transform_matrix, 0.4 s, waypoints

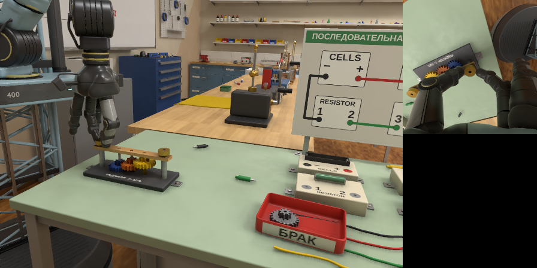R 580 -1 914, -1 0 -100, -100 9 1, 25, tips 0 -25 176, 30 102 174, 0 23 178, -30 97 176. Camera 1235 -385 1148, -62 73 -29, 76 65 3
matrix: -0.095 -0.995 -0.012 0.580 -0.996 0.095 0.003 -0.001 -0.002 0.012 -1.000 0.914; gripper: 0.025; thumb: 0.000 -0.025 0.176; index: 0.030 0.102 0.174; middle: 0.000 0.023 0.178; ring: -0.030 0.097 0.176

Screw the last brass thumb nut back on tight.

matrix: -0.096 -0.995 -0.012 0.580 -0.995 0.095 0.003 -0.001 -0.002 0.012 -1.000 0.944; gripper: 0.037; thumb: 0.000 -0.032 0.176; index: 0.030 0.111 0.168; middle: 0.000 0.030 0.178; ring: -0.030 0.109 0.170
